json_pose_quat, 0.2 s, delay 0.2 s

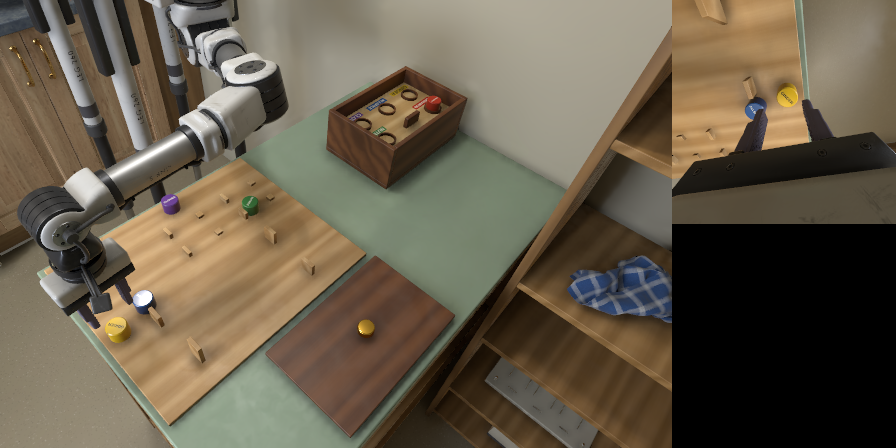R 561 -514 89, 0 1 -100, -3 -100 -1, 50. Base. Camera 1053 -612 770, -37 54 -76, 78 62 7
{"arm": {"position": [0.561, -0.514, 0.089], "rotation": [0.003, -1.000, 0.013, 0.001], "gripper": 0.050}, "base": [0.000, 0.000, 0.000]}

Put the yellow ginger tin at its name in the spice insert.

{"arm": {"position": [0.563, -0.519, 0.082], "rotation": [-0.001, -1.000, 0.012, -0.001]}}
